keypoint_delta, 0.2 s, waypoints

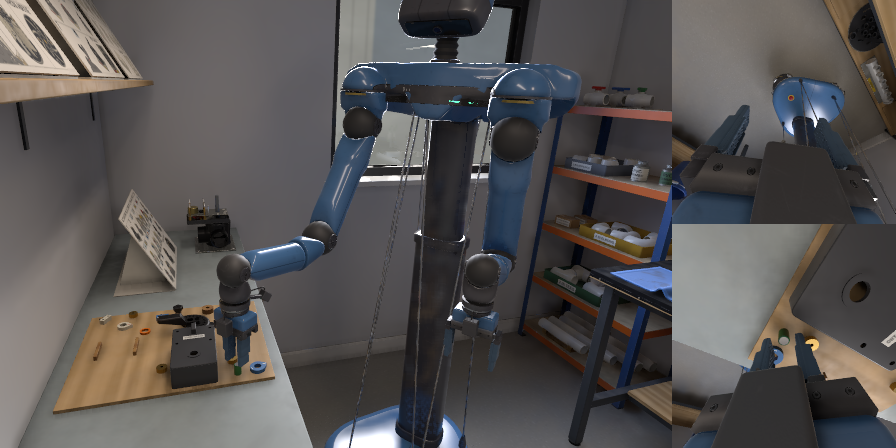R -213 623 903, 0 100 0, -85 0 52, 32. L 342 601 902, 0 100 0, -84 0 54, 94. Base. Camera 1541, 1 30 95, 100 -4 0

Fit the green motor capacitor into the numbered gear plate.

R500499500500501499500501500 L500500500 B500500500
